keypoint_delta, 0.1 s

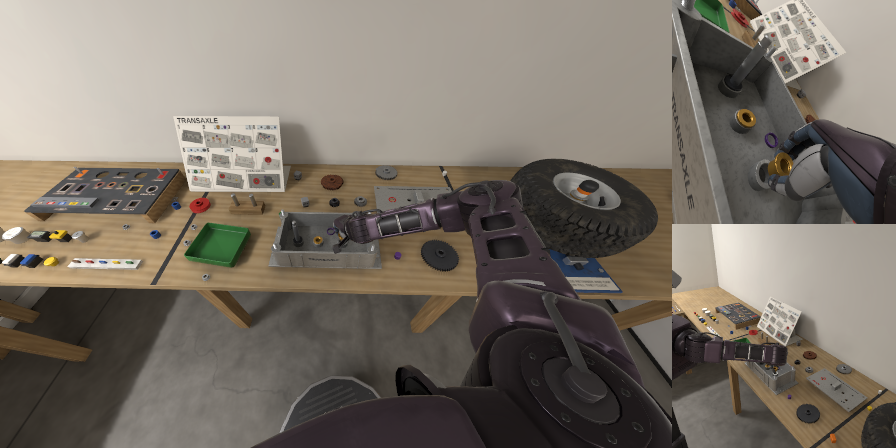R 22 603 450, 7 99 13, -48 -8 87, 17, tips 12 25 104, 20 55 105, 5 55 104, -9 36 47, -18 35 43. Base. Head -20 50. Camera 672, 0 77 64, 100 0 0

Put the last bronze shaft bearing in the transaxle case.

R501507498492498516506500491t501511497i499494499m500494498r500500500l500500500 B500500500
